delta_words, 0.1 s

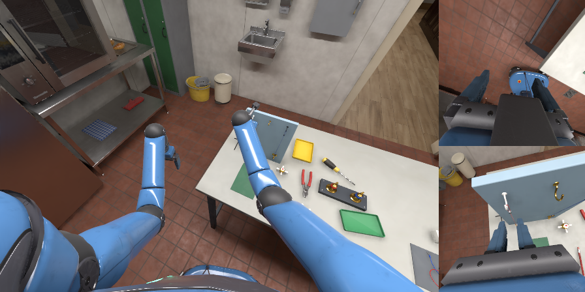R 147 638 635, 28 77 57, 89 0 -45, 24. L -249 734 482, 0 100 0, 99 0 -15, 94. Base. Camera 895, 0 78 63, 100 0 0

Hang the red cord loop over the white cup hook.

R left 12 up 11 near 23 tipaway 2 tipright 1 L right 0 B500500500
